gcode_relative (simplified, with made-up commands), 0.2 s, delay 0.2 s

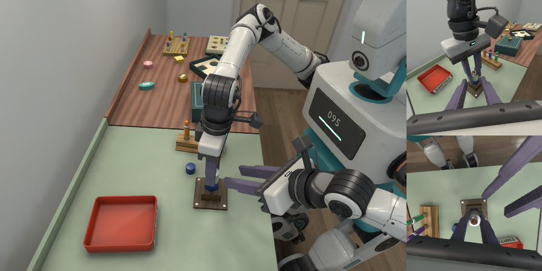R 479 13 81, 0 0 -100, 53 85 0, 32. L 442 80 143, 39 -72 -57, -88 -47 0, 42. Base. Camera 646 462 654, -22 -71 -67, -96 27 3

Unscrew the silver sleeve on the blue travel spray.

T1 G91 G1 X0.2 Y-0.7 Z0.1 A0.3 B0.1 C23.8 S22.8
